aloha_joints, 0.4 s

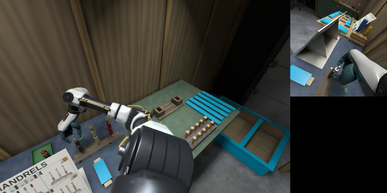R joints 16 48 91 84 -90 -39, 428 -376 979, -20 17 -97, 65 76 0, 17, tips 15 24 124, 15 69 126, 6 43 72, -10 41 64, -22 40 58. Torso joints 446. Base. Head -79 40. Camera 8 -89 1559, 15 -75 -64, -98 -20 0
[0.284, 0.829, 1.586, 1.462, -1.564, -0.673, 0.17, 0.015, 0.024, 0.124, 0.015, 0.069, 0.126, 0.006, 0.043, 0.072, -0.010, 0.041, 0.064, -0.022, 0.040, 0.058, 0.446, 0.000, 0.000, 0.000, -1.370, 0.694]

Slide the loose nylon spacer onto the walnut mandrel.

[0.298, 0.881, 1.639, 1.512, -1.572, -0.605, 0.17, 0.015, 0.025, 0.124, 0.015, 0.070, 0.126, 0.006, 0.044, 0.074, -0.010, 0.040, 0.065, -0.022, 0.040, 0.058, 0.446, 0.000, 0.000, 0.000, -1.368, 0.694]
